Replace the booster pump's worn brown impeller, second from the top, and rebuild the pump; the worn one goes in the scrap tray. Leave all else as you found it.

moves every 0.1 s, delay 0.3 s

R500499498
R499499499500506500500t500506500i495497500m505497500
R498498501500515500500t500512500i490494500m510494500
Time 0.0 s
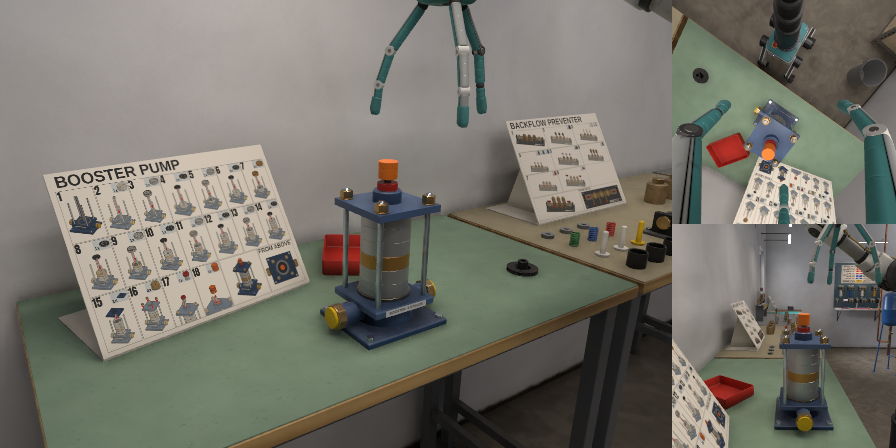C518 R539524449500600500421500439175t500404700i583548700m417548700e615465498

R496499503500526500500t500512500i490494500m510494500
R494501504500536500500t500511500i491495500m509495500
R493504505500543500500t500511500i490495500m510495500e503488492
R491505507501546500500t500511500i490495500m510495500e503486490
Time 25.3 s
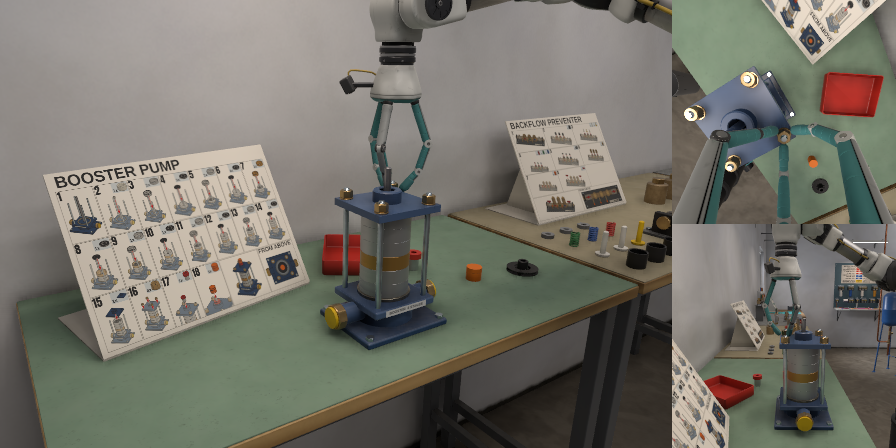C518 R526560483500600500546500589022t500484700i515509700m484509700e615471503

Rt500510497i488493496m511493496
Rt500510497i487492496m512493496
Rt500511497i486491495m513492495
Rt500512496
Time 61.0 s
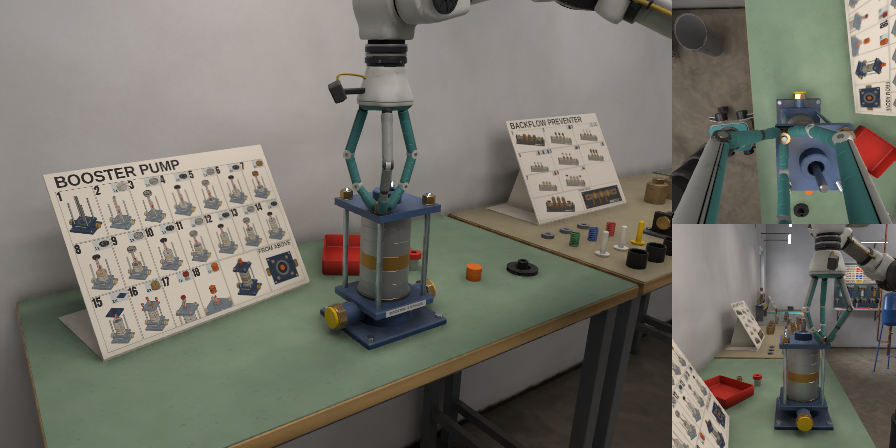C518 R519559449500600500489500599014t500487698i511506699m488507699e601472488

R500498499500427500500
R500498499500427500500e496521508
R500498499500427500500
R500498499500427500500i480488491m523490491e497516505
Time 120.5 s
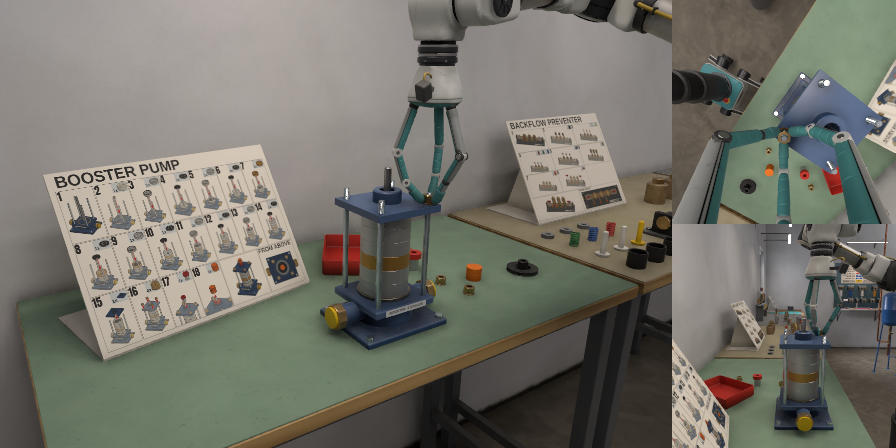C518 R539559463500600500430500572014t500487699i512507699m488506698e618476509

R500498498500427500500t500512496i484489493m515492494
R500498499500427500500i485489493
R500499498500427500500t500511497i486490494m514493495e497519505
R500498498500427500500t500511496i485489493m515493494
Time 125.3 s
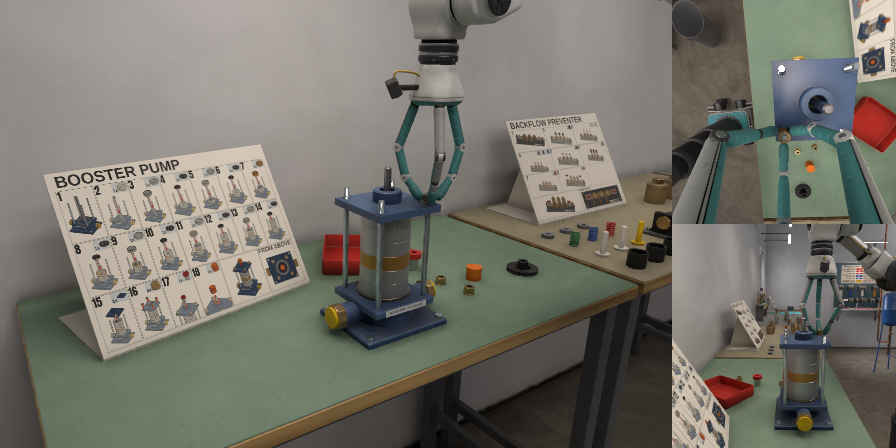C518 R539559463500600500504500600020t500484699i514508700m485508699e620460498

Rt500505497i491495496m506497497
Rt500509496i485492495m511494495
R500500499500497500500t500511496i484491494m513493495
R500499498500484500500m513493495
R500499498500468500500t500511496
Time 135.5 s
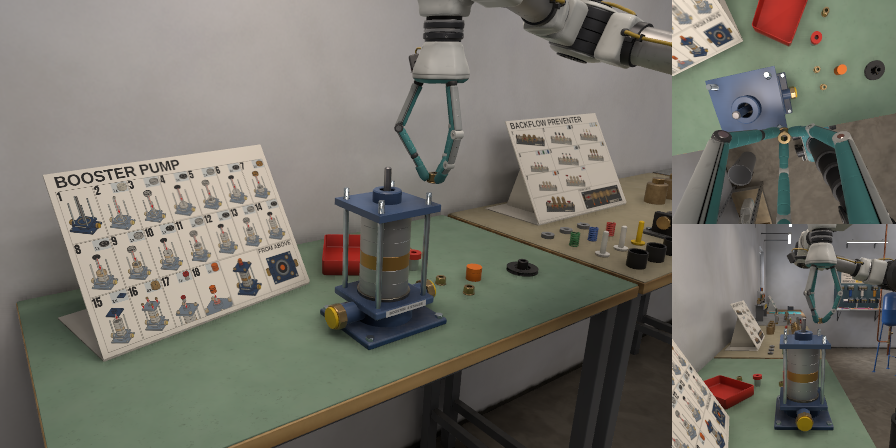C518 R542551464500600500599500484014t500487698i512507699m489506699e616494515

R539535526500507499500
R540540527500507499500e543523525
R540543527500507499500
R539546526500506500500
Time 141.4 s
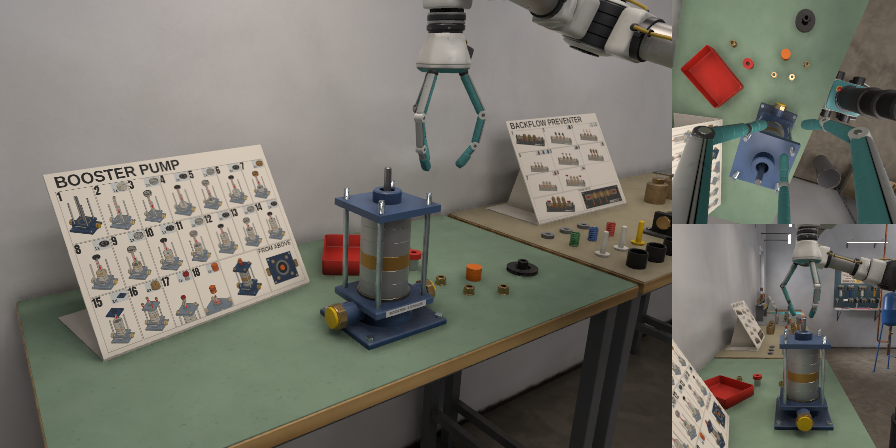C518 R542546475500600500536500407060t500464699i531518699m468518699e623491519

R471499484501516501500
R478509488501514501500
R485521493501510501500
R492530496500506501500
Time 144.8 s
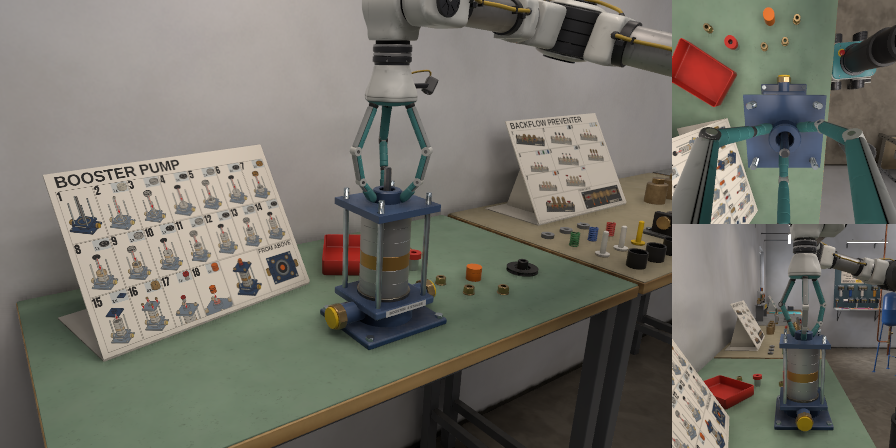C518 R523559466500600500505500400041t500474698i524514699m476513699e606494506

R500451499e500475489
R502454502
R504462506
R508472514t500524492i462480484m538482484
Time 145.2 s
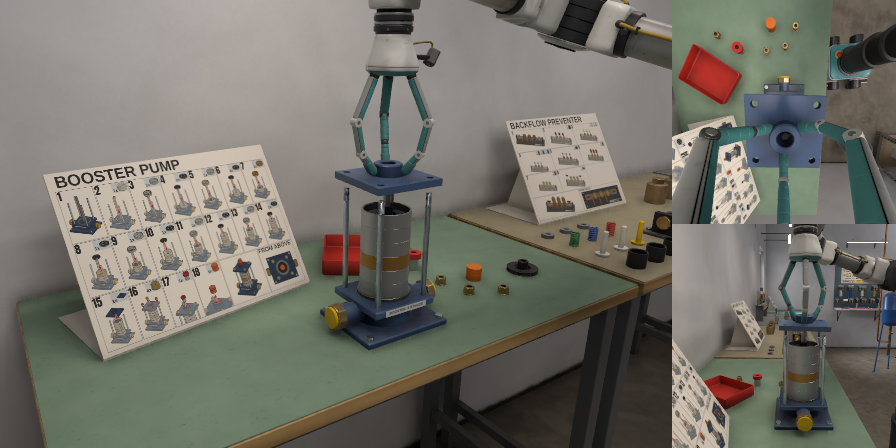C518 R523546466500600500505500400041t500474698i524514699m476513699e606489504

R512482524
R517491537
R522498547e527504527
R527505554e531508531
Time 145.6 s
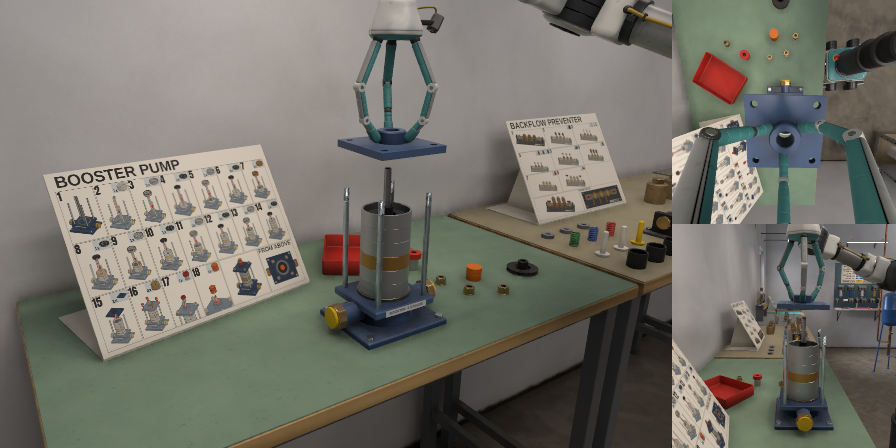C518 R524535469500600500505500400041t500475698i524515699m476513699e607482502

R529510558e534511532
R530515560e536516532
R529519561e536518530
R528521560i463479484m539483484e534520527
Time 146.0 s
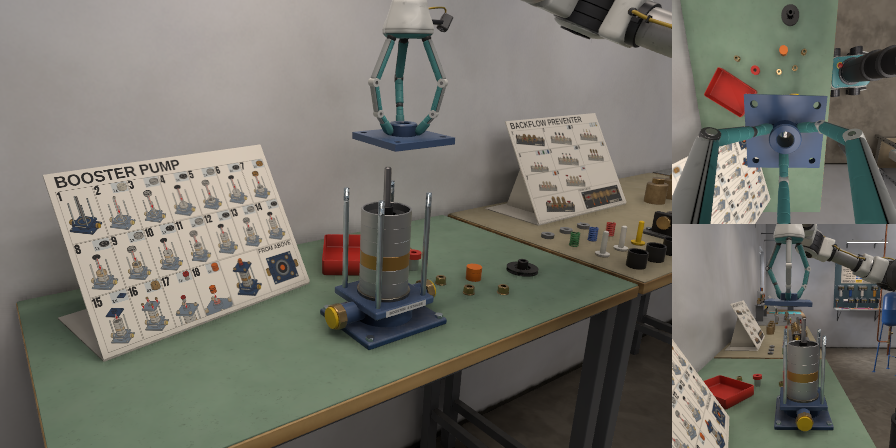C518 R531535485499600500505500400041t500475698i524515699m476513699e616483511

R528522558e533519524
R528524557e533520522
R528525557i463481485e532520519
R527527557e531520517
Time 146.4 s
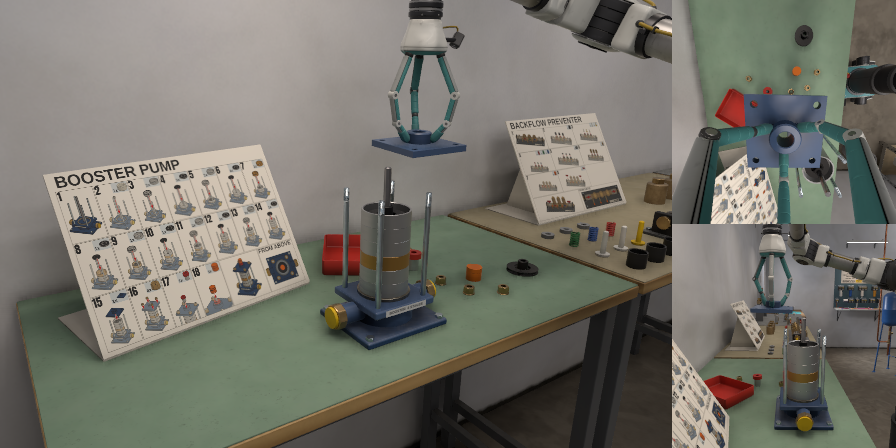C518 R541542507499600500505500400041t500475698i524514699m476514699e629489521

R527528556e528521515
R526529556t500523493i461481484e528521513
R527530555e525519511
R526532554e524518509
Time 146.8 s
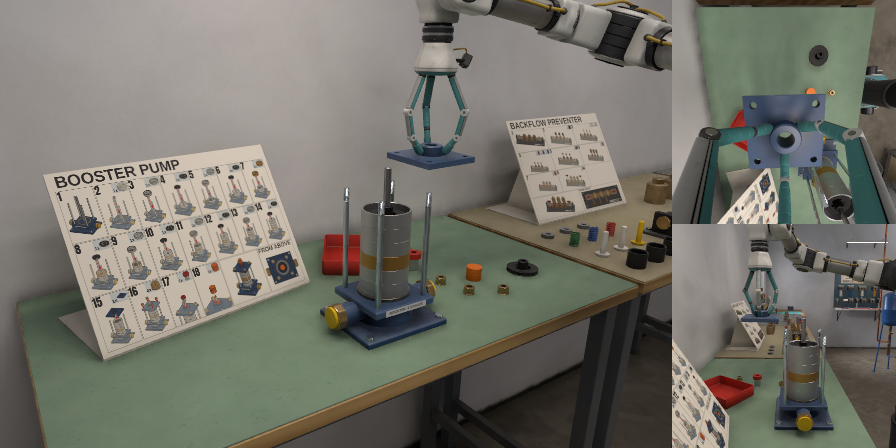C518 R551552527500600499505499400041t500475698i525514699m477515699e640496529

R526533553i462482485
R525535552
R524537552i461482484
R524539551
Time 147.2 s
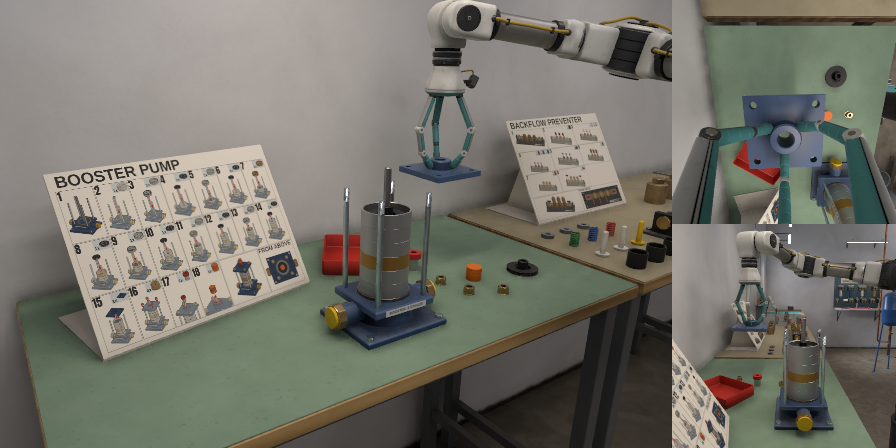C518 R560563546500600499505499400041t500475698i525514699m477515699e649502533

R523541549
R523544546
R521546542e503522501
R518548536e499522500
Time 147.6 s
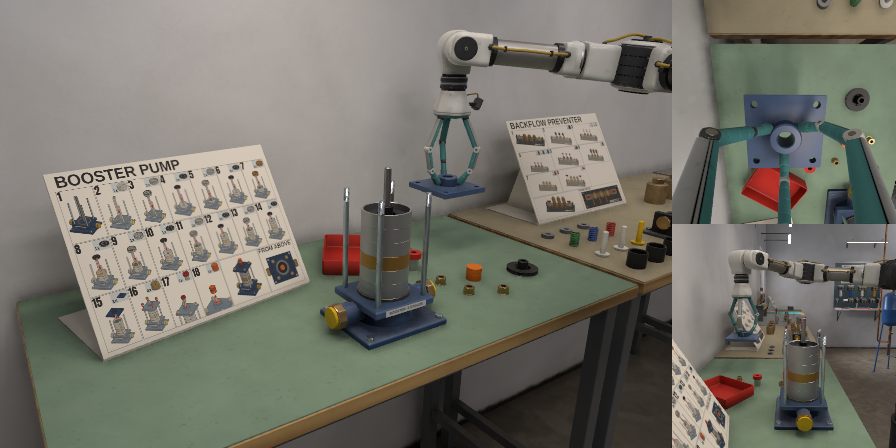C518 R568577564500600499505499400041t500475698i524515699m477514699e655510535

R515548529e495522500
R509544519e494522498
R506539510e494520498
R502528503501500500500
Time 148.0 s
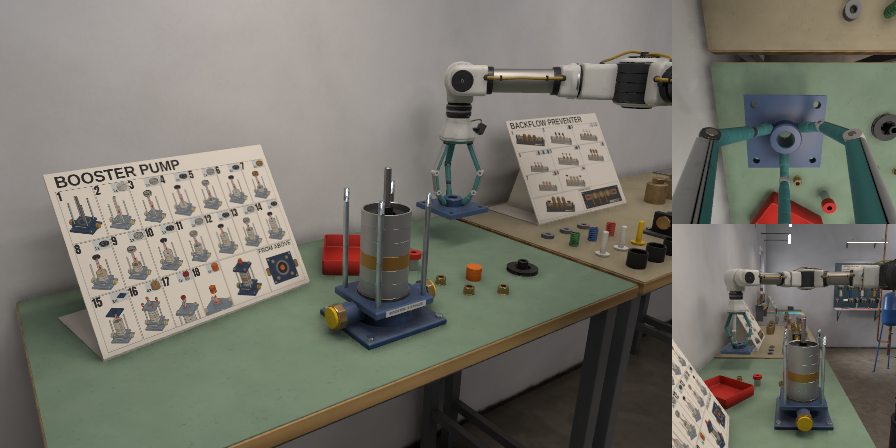C518 R575594579500600499505499400041t500475698i524515699m477514699e657517535

R501519499
R500509498
Ri461482484m539483483
hold
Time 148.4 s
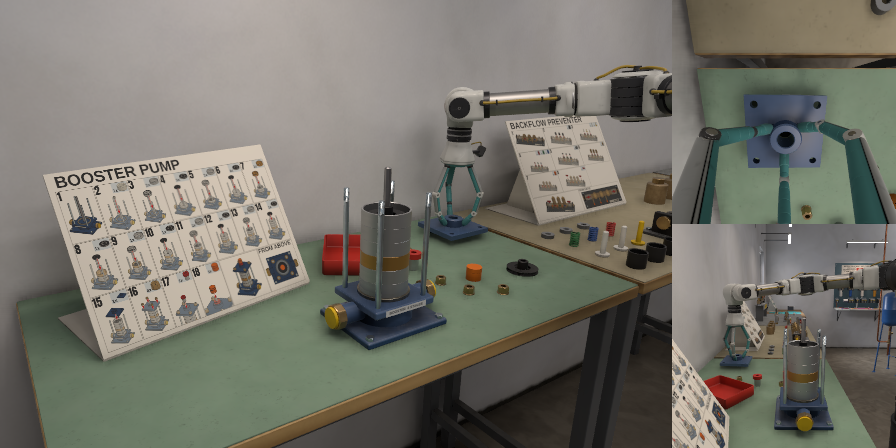C518 R577608583500600500505500400041t500475698i524515699m477514699e656524535

hold
R500499498t500511497i479491494m521491494
R500499498t500501500i500500501m500500501
Rt500499500i501500500m499500500
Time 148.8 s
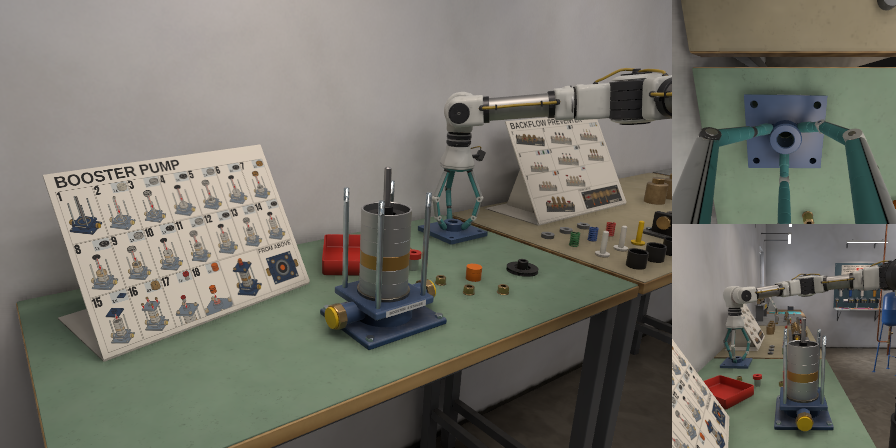C518 R577610583500600500505500400041t500475698i524515699m477514699e655525534

Rt500499500i501501500m499501500
Rt500498499i501501499m499501499
Rt500498500i501501500m498501500
Rt500497500i503502500m497502500
Ri502501500
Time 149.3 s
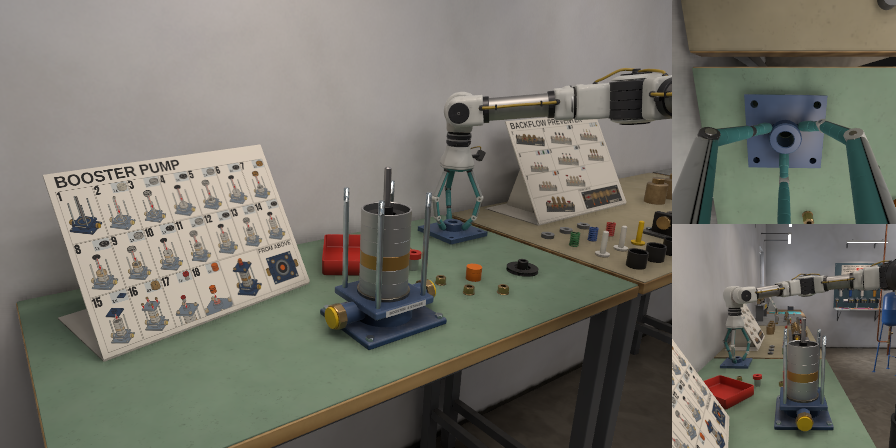C518 R577610583500600500505500400046t500472698i527516700m474515700e655525534

Rt500497501m498501500
Rt500497501
R500494498
R500487498t500498501m499500500
R499477498
R499467496
R496457491t500505500i496497500m505497500
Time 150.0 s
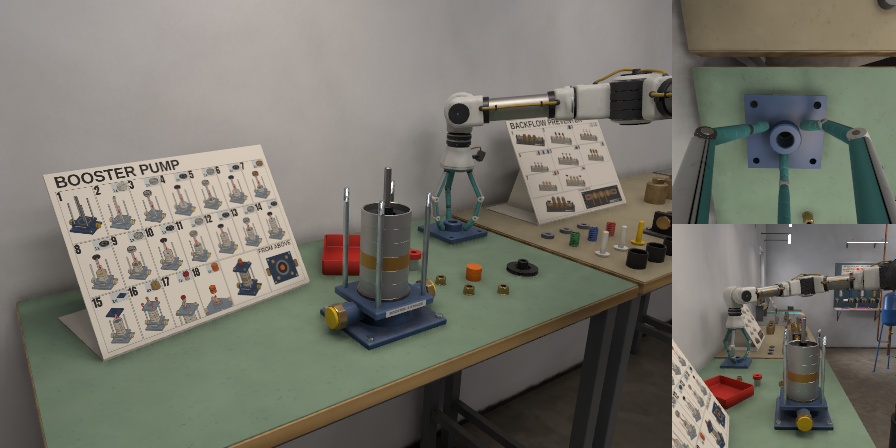C518 R577610583500600500505500400054t500467699i529517699m471517699e655525534

R492450482t500511500i491494500m510494500e502477501
R488446471t500503500i499499500m501500500e501475501
R484446462t500505499i493496499m506497499e499475500
R481449455t500503500i498499500m502499500e496478499
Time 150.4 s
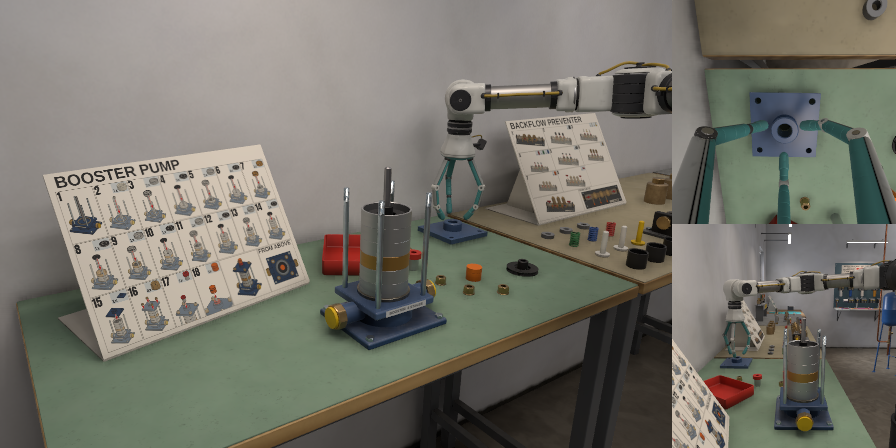C518 R577601582500600500505500400054t500467700i529517699m471516699e656522535

R478452451t500505500i496498500e492479498
R477455448t500499500i500500501m500500501e489480497
R476458446t500504499i493496499m506496499e486481496
R475461445t500502500i499499500m502499500e483483495
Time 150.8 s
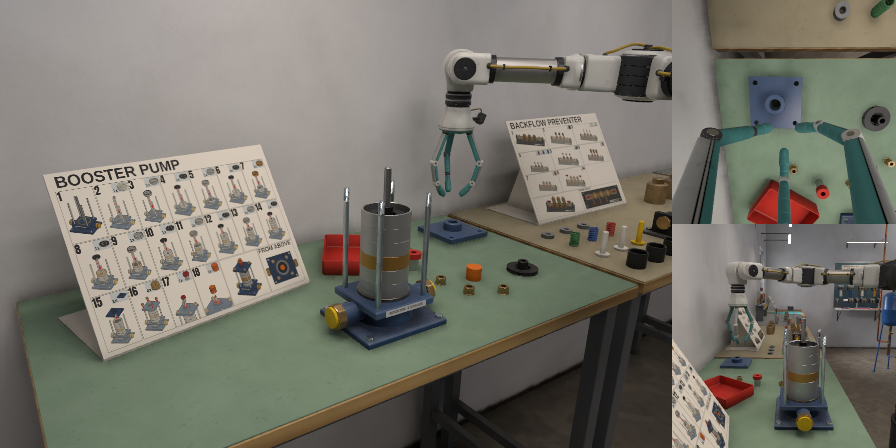C518 R572583571500600500505500400037t500475699i521512699m479513699e657513535

R474463444t500503500i497498499m504498499e480484494
R474465443t500499501i502501501m498501501e478484493
R474466442e476482491
R474467441e473481489
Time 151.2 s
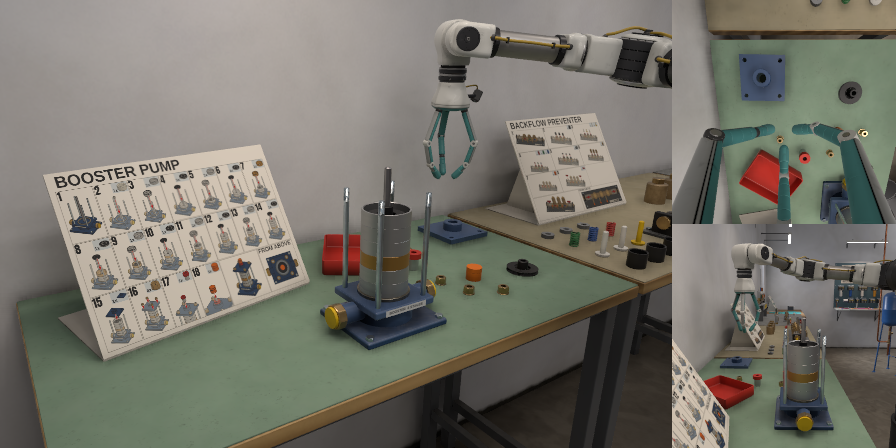C518 R563569554500600501505501400028t500479699i517510699m483510699e653506534

R474468440
R473471439
R473474439
R472475439
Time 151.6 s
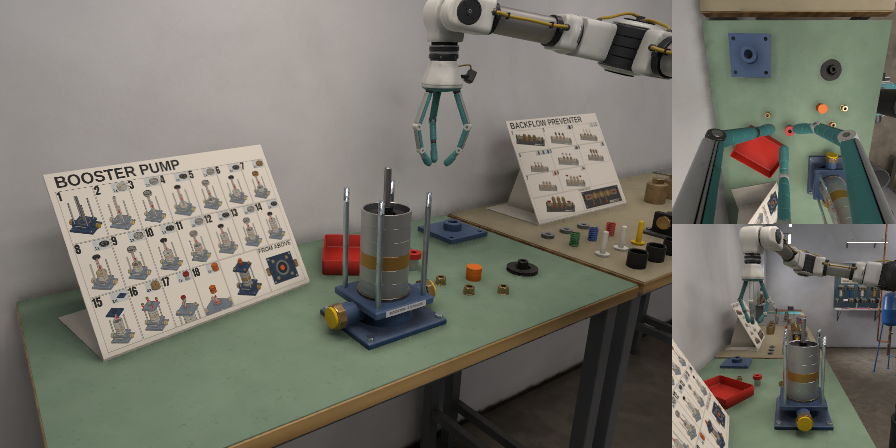C518 R555557535500600500505500400032t500478700i519511700m481511700e645500531

R473476438e467483480
R472476438e467481477
R472479437e464482474
R471482437e463486472
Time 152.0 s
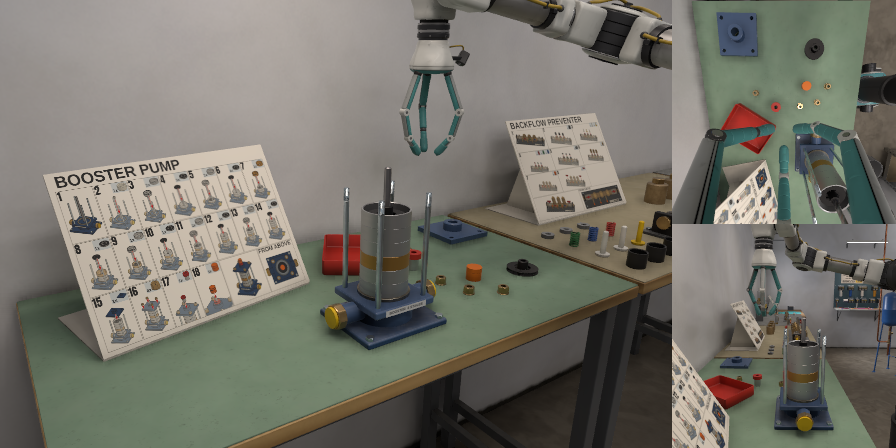C518 R545549515500600500505500400032t500478700i519511700m481511700e634494526

R471484437e462489470
R473488438e464489469
R474493441
R477499449
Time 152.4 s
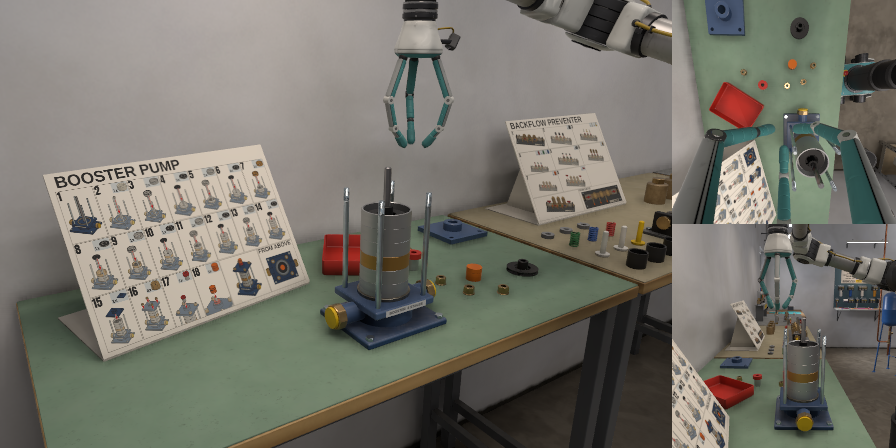C518 R536541494500600500505500400032t500478700i519511700m481511700e622488517

R481506458
R487514469
R492521480
R496530489
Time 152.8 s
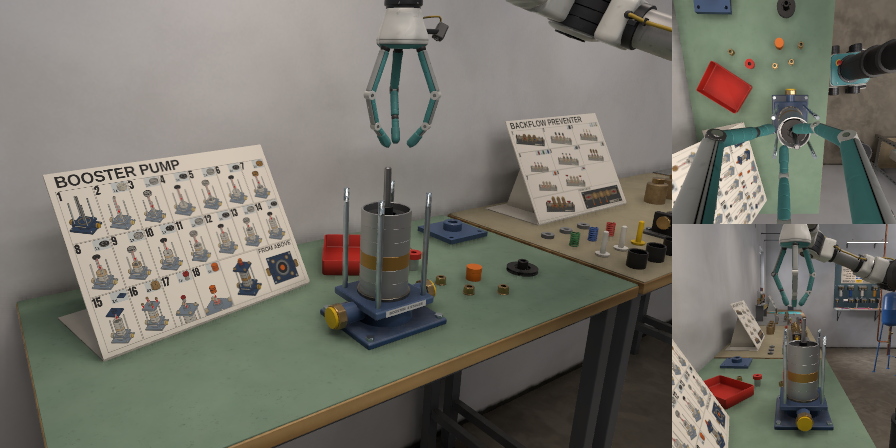C518 R526539475500600500505500400032t500478700i519511700m481511700e610484507

R498539495e499519506
R500544497
R500544499
R501537499
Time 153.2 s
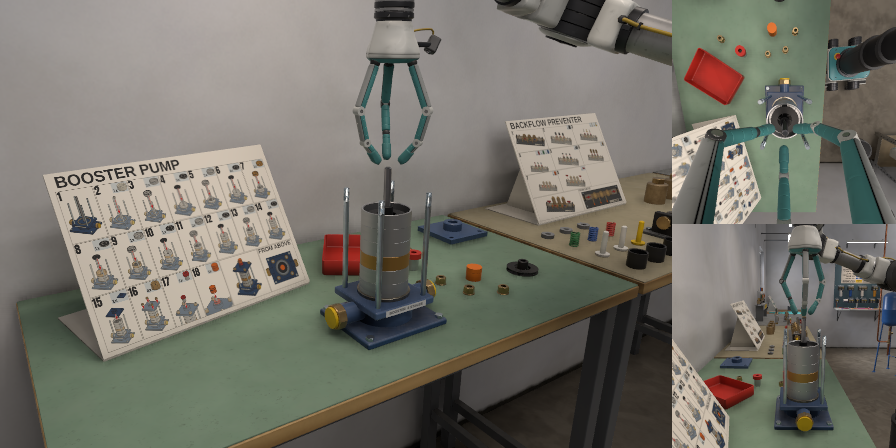C518 R523545467500600500505500400032t500478700i519511700m481511700e606488503

R500529499
R501519498
R500510498
hold
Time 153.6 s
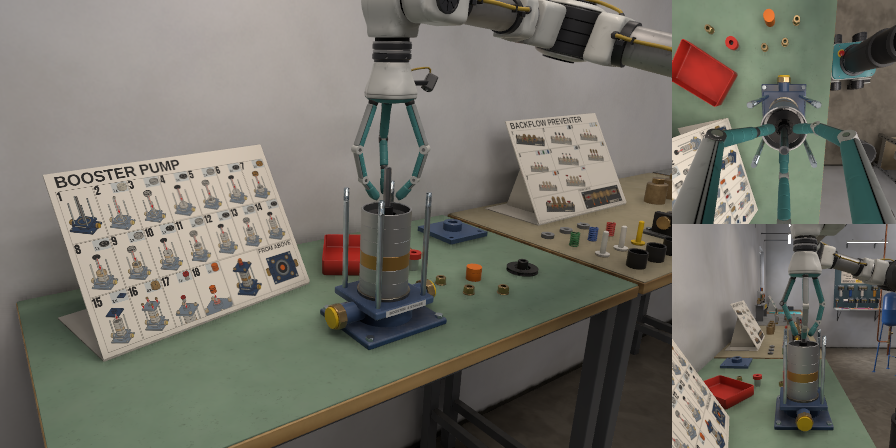C518 R523560466500600500505500400032t500478700i519511700m481511700e605495506

R500500499
Rt500506500i495497500m505497500
hold
Rt500506500i495497500m505497500
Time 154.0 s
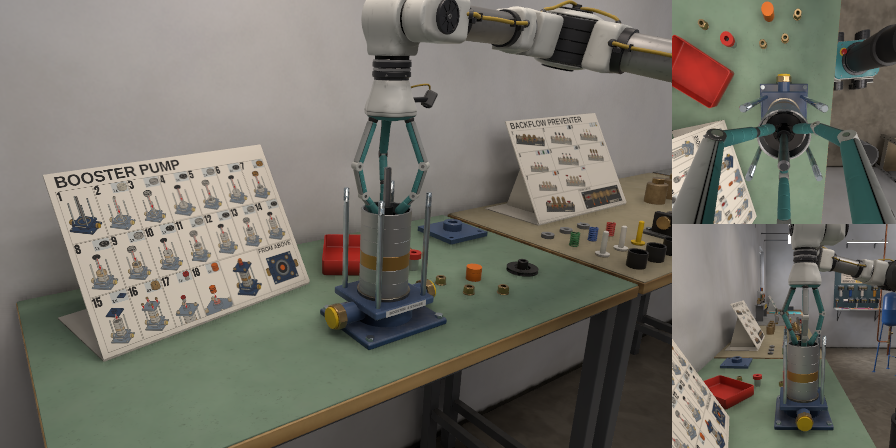C518 R523565466500600500505500400032t500478700i519511700m481511700e605498507

Rt500506500i495497500m505497500
Rt500506500i495497500m505497500
Rt500502499i497498499m503498499
Rt500505497i492495496m508495496
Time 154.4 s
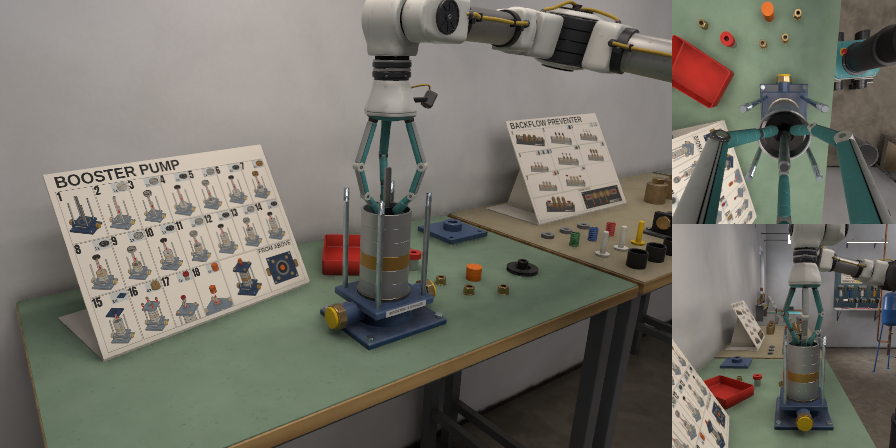C518 R523565466500600500505500400021t500484700i515508700m486508700e605498507

Rt500509496i487492494m513493494
hold
hold
R500492498m511494496
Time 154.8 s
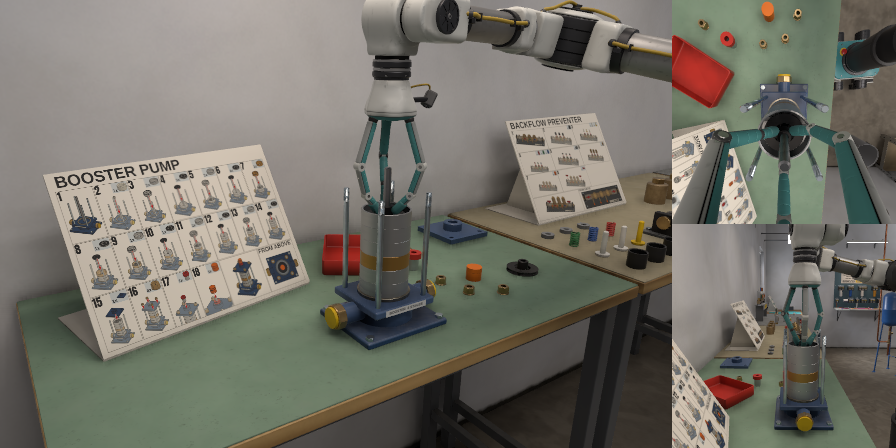C518 R523565466500600500505500400017t500485699i513507700m487507700e605498507

R500484498i488494495
R500472499
R500463499e501479494
R500455499
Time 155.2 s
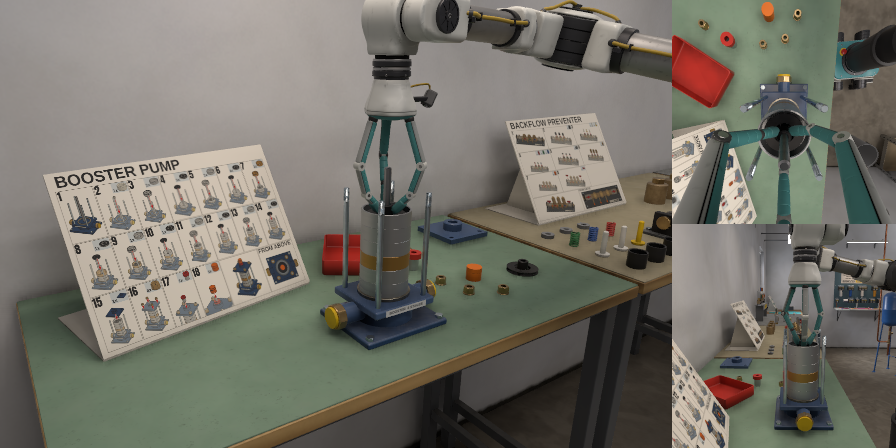C518 R523564466500600500505500400016t500486699i513507700m488507699e605498507

R500451498
R500454498
R502462498
R510473499t500507498i490494497m510495497
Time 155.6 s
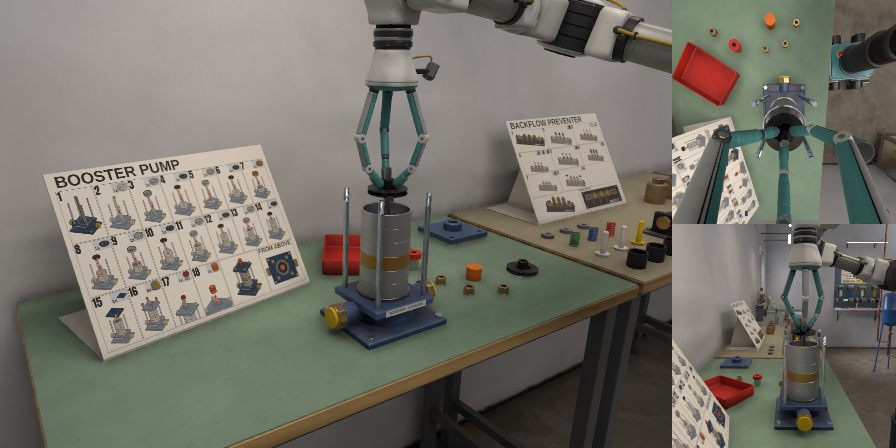C518 R523551466500600500505500400016t500486699i513508699m487507699e606491505

R519482500
R530492503e522495519
R540501504i489493496e529498526
R549510505e536503532
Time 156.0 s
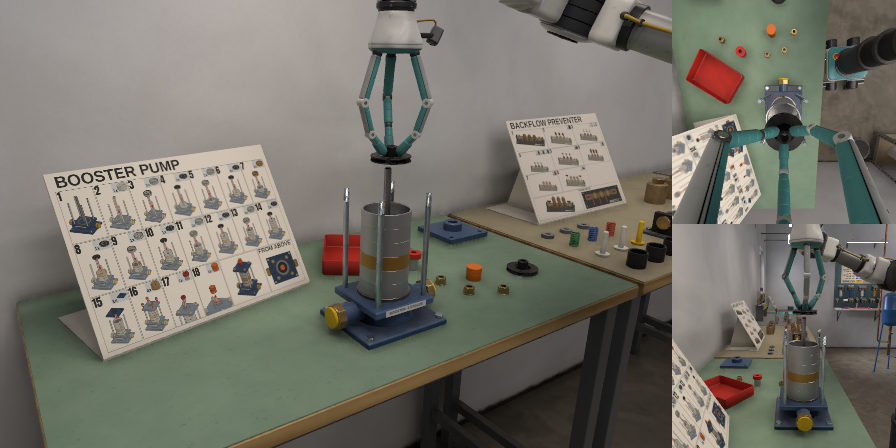C518 R524539466500600500505500400017t500486699i513508699m487507700e606485503

R555519505e539508534
R557529505
R556537505
R552544504t500508498i488493496m511494496
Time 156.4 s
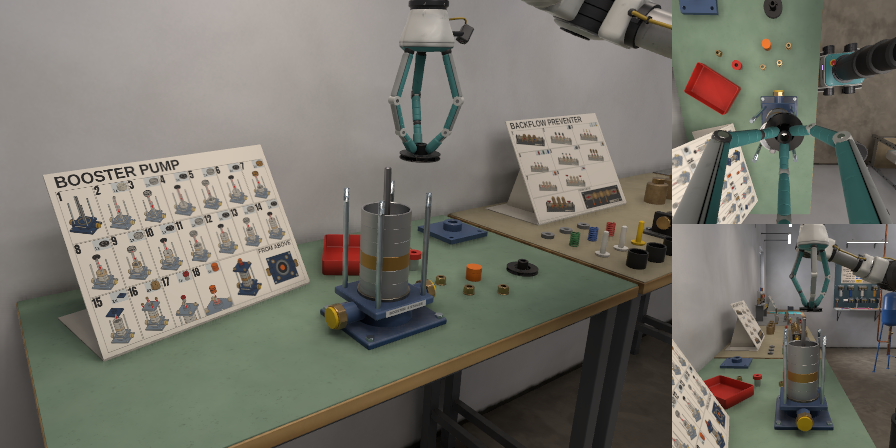C518 R538540468499600500505500400017t500486699i513507700m488507700e615484511

R547549503
R540554502
R535558502e527531519
R530561501
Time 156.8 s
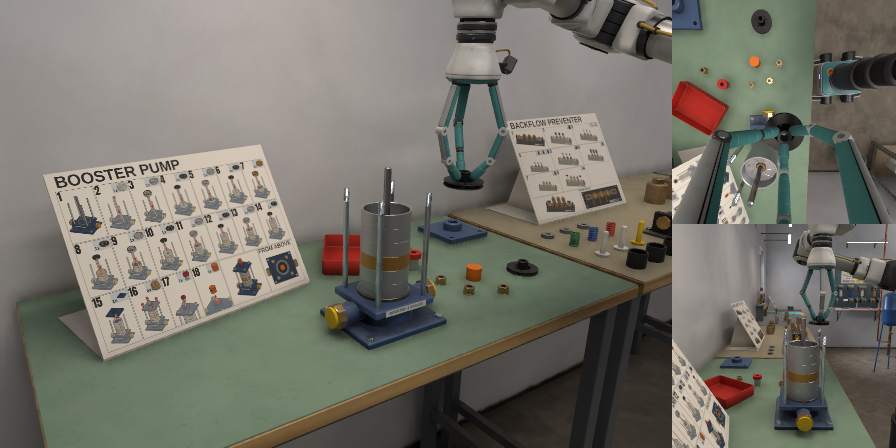C518 R556553470499600500505500400016t500486699i513507700m488507700e629490522

R525563501
R520565500
R516566500
R511563500
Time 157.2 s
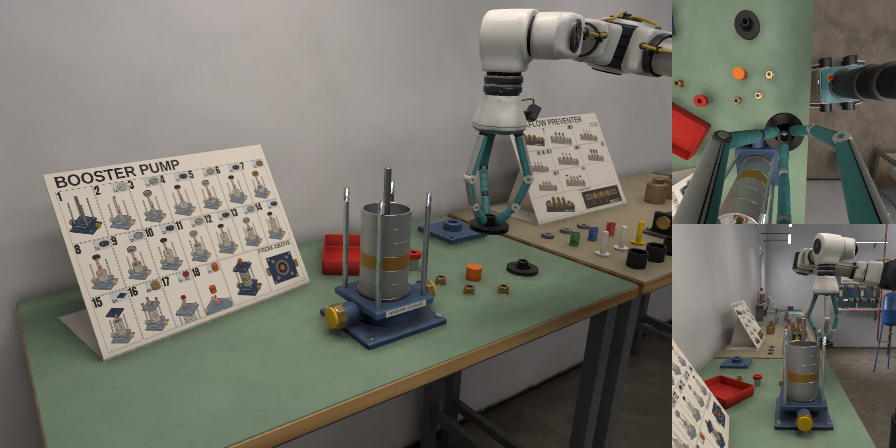C518 R568573471500600500505500400016t500486699i513507700m488507700e638500529

R507558499
R504550499
R502542499
R501531499
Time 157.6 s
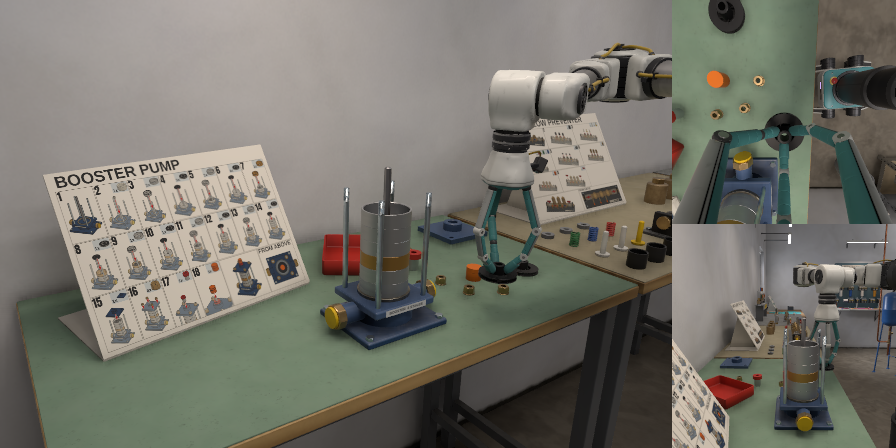C518 R573595472500600500505500400016t500486699i513507700m488507700e642514531

R500521499e501511500
R500511499
Ri487493495
R500500498
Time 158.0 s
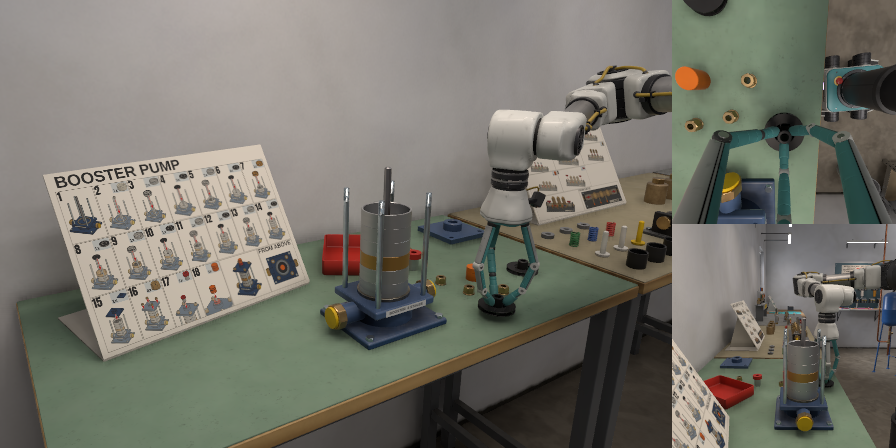C518 R574609472500600500505500400016t500486699i513507700m488507700e643524531

hold
hold
Rt500506498i490495497m509496497
Rt500502499i497498499m503499499
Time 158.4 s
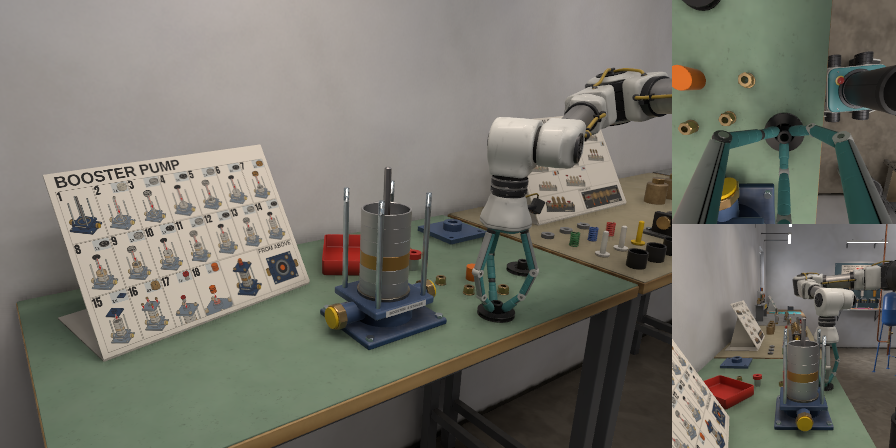C518 R574611472500600500505500400016t500486699i513507700m488507700e642525531

Rt500499500i501500500m499500500
Rt500499500i501501500m499501500
Rt500498500i501501500m498501500
Rt500498500i502501500m498501500
Rt500496500i503502500m497502500
Rt500497500i502501500
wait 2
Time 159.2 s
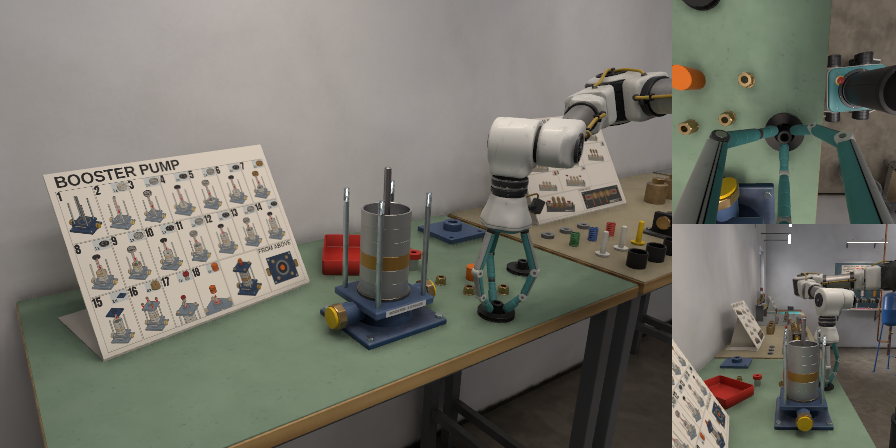C518 R574611472500600500505500400023t500483699i516509700m485509700e642525531

R500498499
R500492499
R500484499t500498500i502501500m498501500
R499473499t500492500i507504500m493504500
R498463499t500487500i511507500m488506500
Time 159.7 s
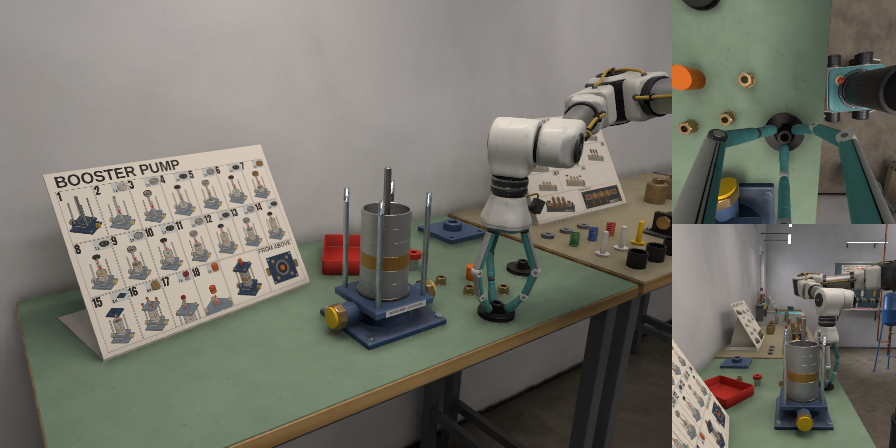C518 R574611472500600500505500400027t500480699i517510700m483510700e642525531

R497453498t500484500i514508500m486508500
R495444498t500483500i515509500m485509500
R492438497t500483500i516509499m485509499
R488434497t500484500i515508499m485508499e495459496
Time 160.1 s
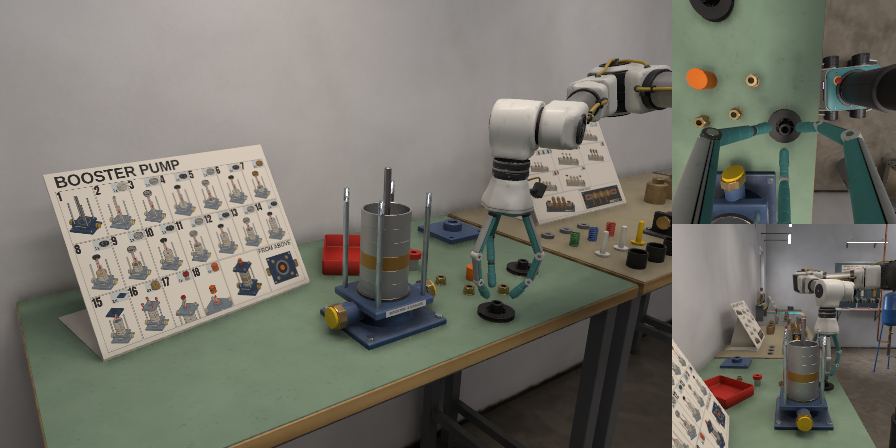C518 R574602472500600500505500400047t500470700i526515700m474515700e643521532

R484433496m490505500e492457493
R479434496
R474436495
R469439495
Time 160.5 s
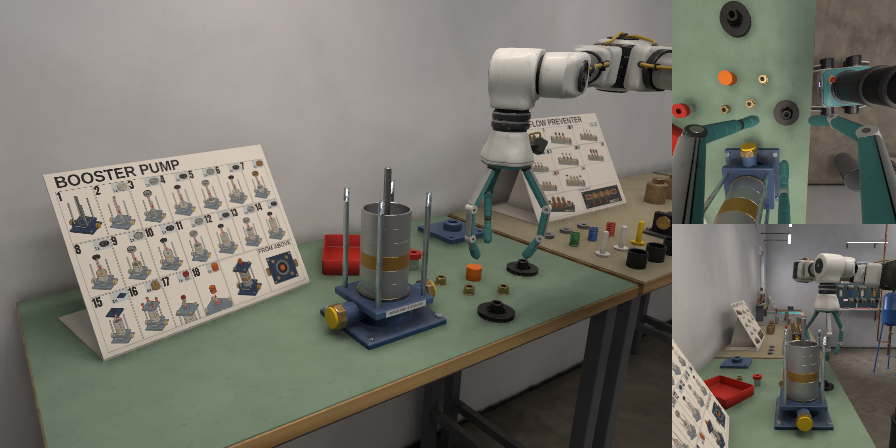C518 R571581472499600500505500400090t500448700i544526699m456525699e641509531

R463442494
R458445493
R452451493
R448457493
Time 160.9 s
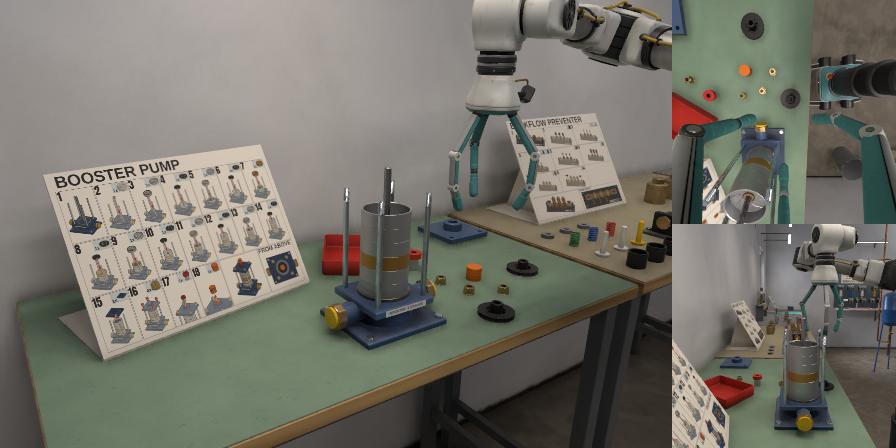C518 R562560471500600500505500400096t500446700i547527699m453527700e636496527

R444466492e461481467
R443474491
R446485492
R452495493
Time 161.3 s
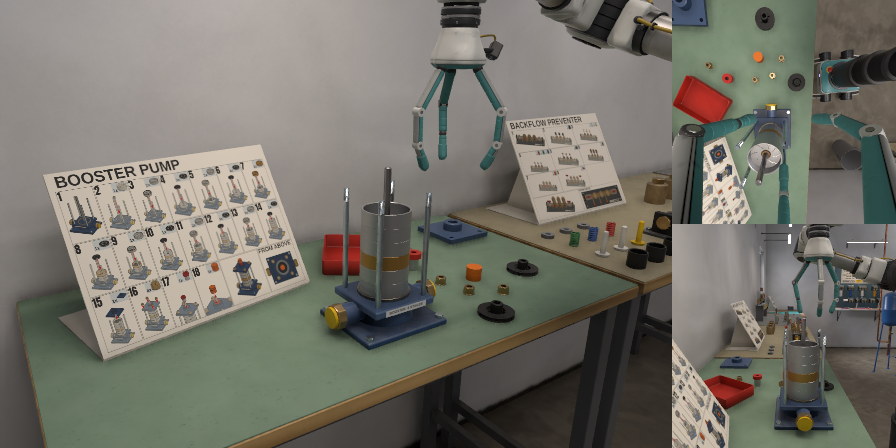C518 R546544469500600500505500400096t500446700i547527699m453527700e624487518

R463506495
R473514496
R485523497
R493531498
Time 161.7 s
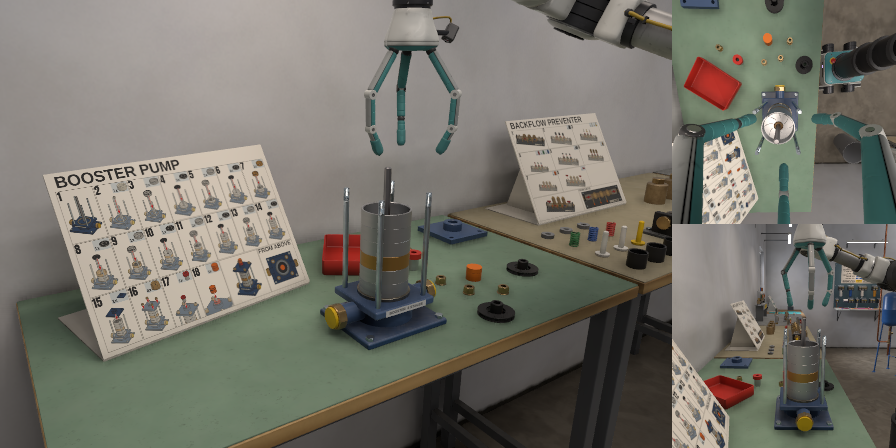C518 R528539467501600500505500400096t500446700i547527699m453527700e610484506

R498540498e499520507
R500547499e499523509
R500546499e500523508
R500542499e499521506
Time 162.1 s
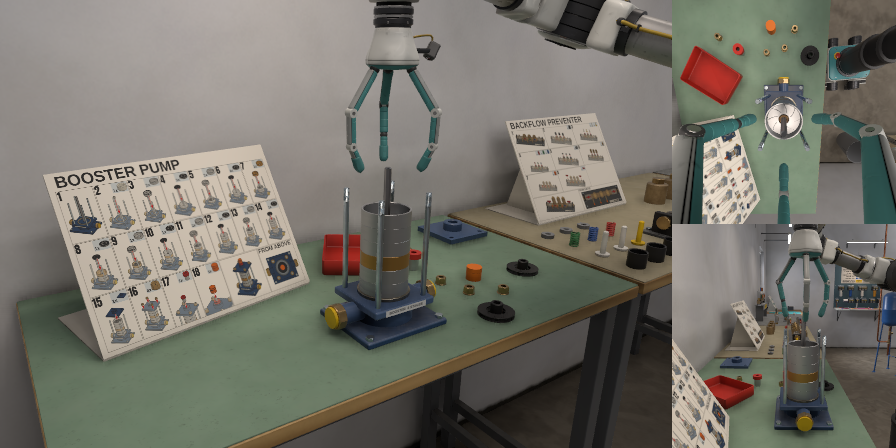C518 R523548466500600500505500400096t500446700i547527699m453527700e605488503

R500532499e498519504
R500523498e499514503
R500513498
hold
